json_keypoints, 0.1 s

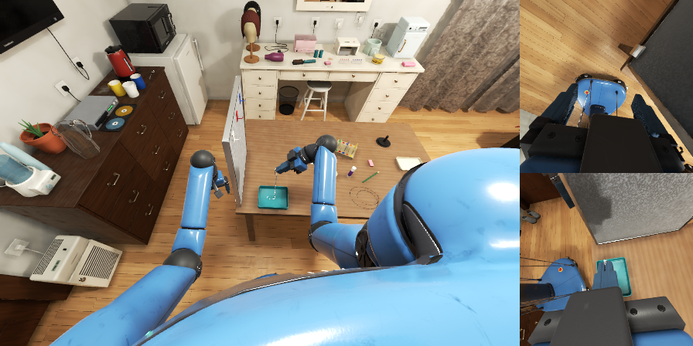R 517 -275 272, 26 64 -72, 92 -38 0, 0. L 532 13 221, 0 0 -100, 0 -100 0, 94. Camera 98 -26 941, 53 -20 -82, -35 -94 0
{"right": {"points": [485.5, -351.9, 358.5, 507.5, -271.3, 271.7, 526.4, -279.2, 271.6]}, "left": {"points": [531.9, 12.7, 341.3, 531.9, -44.2, 221.3, 531.9, 69.8, 221.3]}}

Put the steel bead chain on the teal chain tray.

{"right": {"points": [487.4, -345.3, 324.0, 507.7, -271.6, 230.9, 526.3, -279.5, 230.9]}, "left": {"points": [531.9, 12.9, 341.3, 531.9, -44.1, 221.3, 531.9, 69.9, 221.3]}}
